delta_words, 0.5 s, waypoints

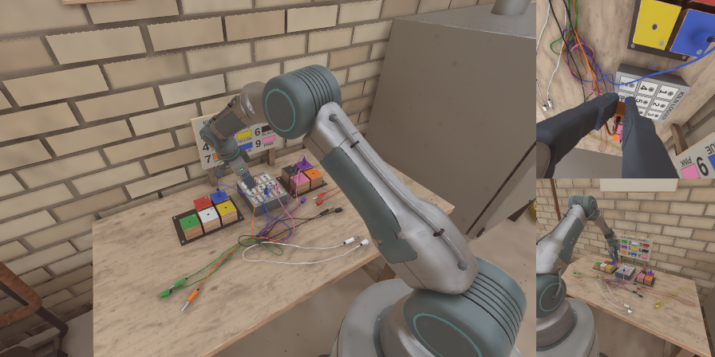R -83 603 700, 33 93 14, -40 0 92, 12. Base. Camera 760, -2 64 77, 100 3 0

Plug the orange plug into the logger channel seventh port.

R right 3 down 5 away 22 tipaway 3 cw 1 tipright 1 close 12
